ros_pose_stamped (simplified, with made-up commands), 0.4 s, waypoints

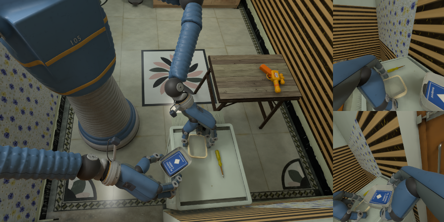R 827 -130 1055, 16 75 -64, 98 -21 0, 77, tips 27 21 198, 42 125 200, 11 123 200, -19 69 90. L 856 72 981, 30 -39 -87, -79 -61 0, 59, tips 28 -16 198, 27 -129 200, 11 -73 101, -19 -69 90. Camera 883 -264 1835, -27 38 -89, 76 65 5
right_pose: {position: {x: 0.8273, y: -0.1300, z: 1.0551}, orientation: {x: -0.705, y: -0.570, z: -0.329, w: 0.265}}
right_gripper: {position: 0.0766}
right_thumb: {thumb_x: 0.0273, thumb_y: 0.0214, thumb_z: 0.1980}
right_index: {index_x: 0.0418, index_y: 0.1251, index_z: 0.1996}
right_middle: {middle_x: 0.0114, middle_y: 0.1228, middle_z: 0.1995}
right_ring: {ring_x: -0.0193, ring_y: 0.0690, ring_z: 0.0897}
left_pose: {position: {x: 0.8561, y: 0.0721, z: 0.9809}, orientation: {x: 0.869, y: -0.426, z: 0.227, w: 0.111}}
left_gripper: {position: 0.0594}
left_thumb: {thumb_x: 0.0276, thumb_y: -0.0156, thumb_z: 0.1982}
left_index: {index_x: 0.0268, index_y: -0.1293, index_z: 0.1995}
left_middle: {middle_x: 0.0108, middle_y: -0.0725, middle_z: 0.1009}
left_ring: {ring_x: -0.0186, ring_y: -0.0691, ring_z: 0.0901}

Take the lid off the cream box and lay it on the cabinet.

right_pose: {position: {x: 0.8270, y: -0.1301, z: 1.0554}, orientation: {x: -0.705, y: -0.570, z: -0.329, w: 0.265}}
right_gripper: {position: 0.0616}
right_thumb: {thumb_x: 0.0297, thumb_y: 0.0490, thumb_z: 0.1947}
right_index: {index_x: 0.0405, index_y: 0.1107, index_z: 0.1978}
right_middle: {middle_x: 0.0110, middle_y: 0.1091, middle_z: 0.1965}
right_ring: {ring_x: -0.0193, ring_y: 0.0690, ring_z: 0.0896}
left_pose: {position: {x: 0.8561, y: 0.0719, z: 0.9749}, orientation: {x: 0.869, y: -0.427, z: 0.227, w: 0.110}}
left_gripper: {position: 0.0444}
left_thumb: {thumb_x: 0.0289, thumb_y: -0.0499, thumb_z: 0.1941}
left_index: {index_x: 0.0299, index_y: -0.0963, index_z: 0.1945}
left_middle: {middle_x: 0.0108, middle_y: -0.0725, middle_z: 0.1008}
left_ring: {ring_x: -0.0185, ring_y: -0.0692, ring_z: 0.0901}
